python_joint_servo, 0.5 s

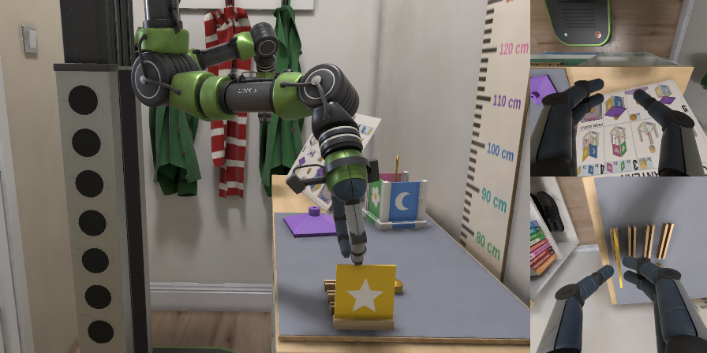R joints 34 -5 99 -29 -66 -115, 409 -479 136, 17 2 -98, -1 100 2, 12, tips 0 -15 145, 12 14 146, -12 14 146. L joints 4 -30 138 -40 -98 -108, 272 303 253, 1 0 -100, 9 100 0, 41, tips 0 30 145, 12 -28 147, -12 -28 146. Torso joints 769. Base. Camera 277 -1116 395, 0 97 -23, 100 1 1
right.servo_j([0.587, -0.093, 1.728, -0.509, -1.147, -2.003])
right.gripper.move(0.012)
right.move_thumb(0.000, -0.015, 0.145)
right.move_index(0.012, 0.014, 0.146)
right.move_middle(-0.012, 0.014, 0.146)
left.servo_j([0.067, -0.520, 2.405, -0.695, -1.704, -1.890])
left.gripper.move(0.041)
left.move_thumb(0.000, 0.030, 0.145)
left.move_index(0.012, -0.028, 0.147)
left.move_middle(-0.012, -0.028, 0.146)
torso.move(0.769)
base.move(0.000, 0.000, 0.000)

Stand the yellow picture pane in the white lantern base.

right.servo_j([0.579, -0.091, 1.650, -0.536, -1.078, -1.960])
right.move_index(0.012, 0.013, 0.146)
right.move_middle(-0.012, 0.013, 0.146)
left.move_thumb(0.000, 0.029, 0.145)
left.move_index(0.012, -0.029, 0.147)
